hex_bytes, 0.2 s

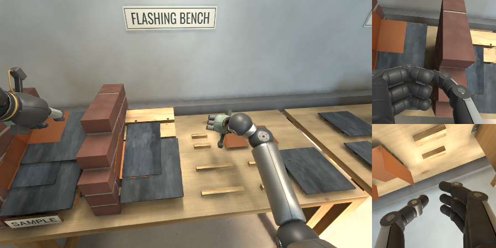R 139 479 663, -18 58 79, -96 -27 -2, 18, tips 0 -18 145, 23 17 147, 0 17 146, -23 17 146. L -367 277 415, -7 67 74, 99 -2 12, 0, tips 0 0 145, 23 -11 108, 0 -11 108, -23 -11 108. Base. Head -10 35. Camera 667, 0 58 81, 100 0 0

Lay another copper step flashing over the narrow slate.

77A63291188D86B672DBD80080080080080080080080080080080080080880E801800800800FF0800800800800800800800800800800800800800800800800800
